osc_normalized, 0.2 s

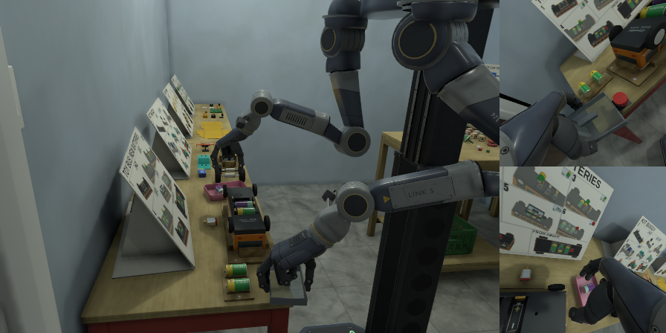R 412 -218 144, -6 3 -100, 87 -48 -7, 63, tips 15 8 125, 23 85 125, 6 86 125, -10 41 65, -22 40 58. L 323 243 47, 0 0 -100, -98 18 0, 68, tips 16 -6 124, 23 -89 126, 7 -89 125, -10 -43 56, -22 -42 51. Base. Camera 496 844 530, -13 -93 -34, -99 13 2

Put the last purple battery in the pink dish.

[-0.052, 0.218, 0.005, 0.027, 0.036, -0.387, -0.32, 0.000, 0.000, 0.000, 0.000, 0.000, 0.000, 0.000, 0.000, 0.000, 0.000, 0.000, 0.000, 0.000, 0.000, 0.000, 0.000, 0.000, 0.000, 0.000, 0.000, 0.000, -0.10, 0.000, 0.000, 0.000, 0.000, 0.000, 0.000, 0.000, 0.000, 0.000, 0.000, 0.000, 0.000, 0.000, 0.000, 0.000, 0.000, 0.000, 0.000]
